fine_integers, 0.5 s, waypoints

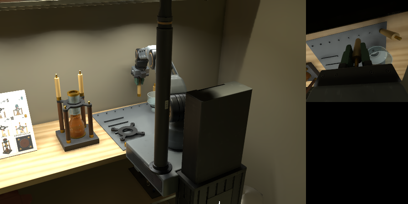R 707 -160 172, 24 -2 -97, -6 -100 0, 21. Base. Camera -929 735 880, 78 -47 -41, -51 -86 2
70656,-16017,17190,31073,-941,3865,2095,0,0,0

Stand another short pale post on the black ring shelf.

60946,-688,26038,31261,3023,3803,0,-7,0,3
